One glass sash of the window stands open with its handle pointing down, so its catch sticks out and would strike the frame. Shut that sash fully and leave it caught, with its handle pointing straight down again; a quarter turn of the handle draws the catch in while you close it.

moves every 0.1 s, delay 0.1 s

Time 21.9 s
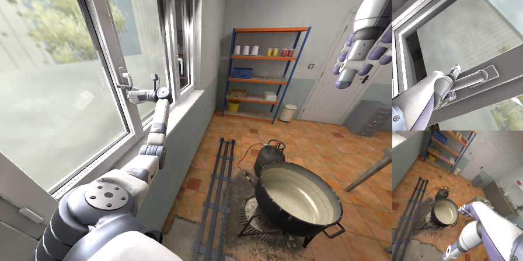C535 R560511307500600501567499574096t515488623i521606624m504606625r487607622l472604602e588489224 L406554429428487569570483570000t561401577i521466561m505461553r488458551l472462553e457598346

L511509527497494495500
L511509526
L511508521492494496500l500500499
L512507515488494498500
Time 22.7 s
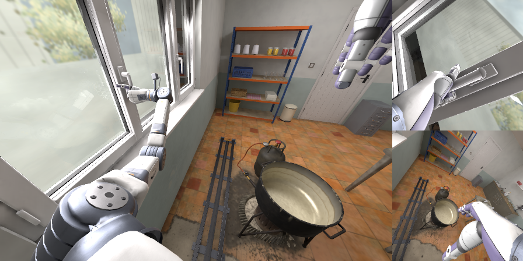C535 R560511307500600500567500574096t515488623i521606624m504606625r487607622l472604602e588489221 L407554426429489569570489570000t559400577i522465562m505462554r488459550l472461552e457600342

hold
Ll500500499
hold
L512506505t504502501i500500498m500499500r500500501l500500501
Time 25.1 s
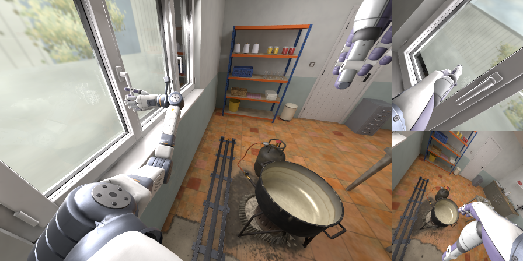C535 R560511307500600500567500574096t515488623i521606624m504606625r487607622l472604602e587488221 L425558407425500566566500575000t564405580i523420605m505415611r487422606l468432591e464612333

L531500474e526513486
L525500478e525510487
L518500484e521507490
L511500490e516504492
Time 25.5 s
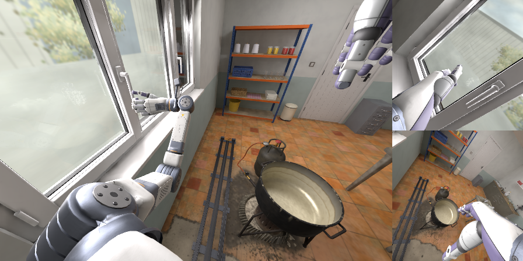C535 R560511307500600500567500574096t515488623i521606624m504606625r487607622l472604602e586488221 L437558398425500566566500575000t564405580i523420605m505416611r487422606l468432591e474616328

Le508501496
hold
hold
hold
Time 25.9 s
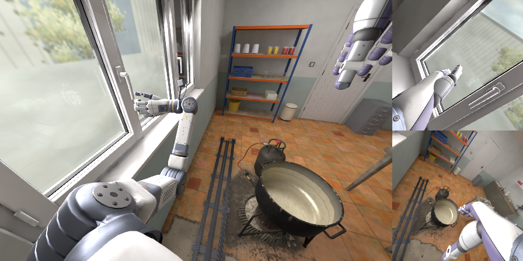C535 R560512307500600500567500574096t515488623i521606624m504606625r487607622l472604602e587489221 L439558396425500566566500575000t564405580i523420605m505416611r487422606l468432591e476617327

hold
hold
hold
hold
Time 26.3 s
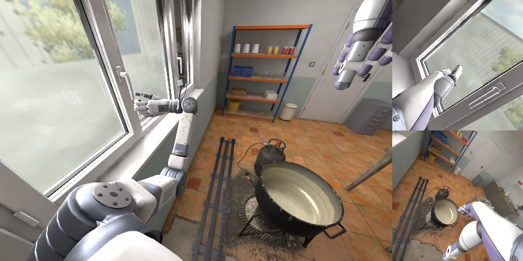C535 R560512307500600500567500574096t515488623i521606624m504606625r487607622l472604602e587489221 L439558396425500566566500575000t564405580i523420605m505416611r487422606l468432591e476617327

hold
hold
hold
hold
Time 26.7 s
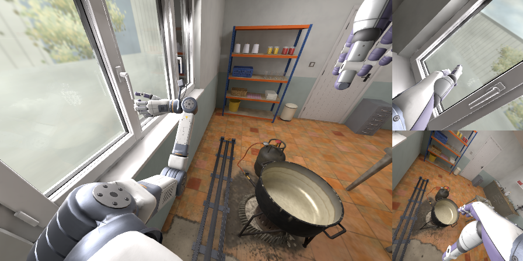C535 R560512307500600500567500574096t515488623i521606624m504606625r487607622l472604602e587489221 L439558396425500566566500575000t564405580i523420605m505416611r487422606l468432591e476617327

done
